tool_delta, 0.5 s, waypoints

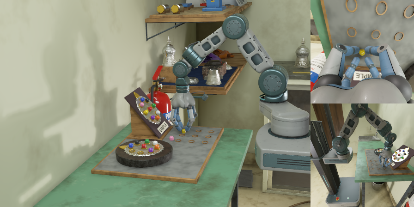R 98 641 1885, 0 100 0, -85 0 -53, 29, tips 0 -24 157, 23 0 158, 0 24 157, -24 0 157. Base. Camera 688, -1 27 96, 100 5 0

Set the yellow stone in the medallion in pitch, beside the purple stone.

R500500513500500500501t500500500i500500500m500500500r500500500
